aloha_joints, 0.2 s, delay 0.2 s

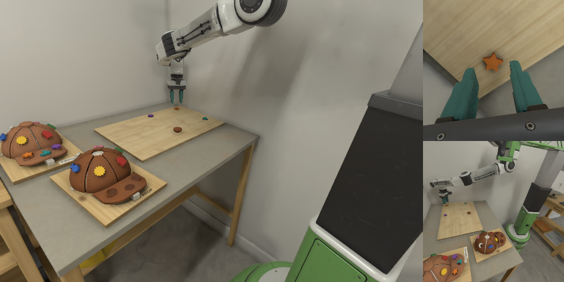R joints -18 68 88 39 -74 -74 -12, 944 -83 916, 0 0 -100, 21 98 0, 41. Torso joints 581. Base. Camera -128 496 1304, 69 -56 -47, -59 -80 8
[-0.307, 1.181, 1.544, 0.686, -1.294, -1.293, -0.201, 0.44, 0.581, 0.000, 0.000, 0.000]

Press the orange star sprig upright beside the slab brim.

[-0.248, 1.126, 1.511, 0.546, -1.285, -1.221, -0.113, 0.44, 0.581, 0.000, 0.000, 0.000]
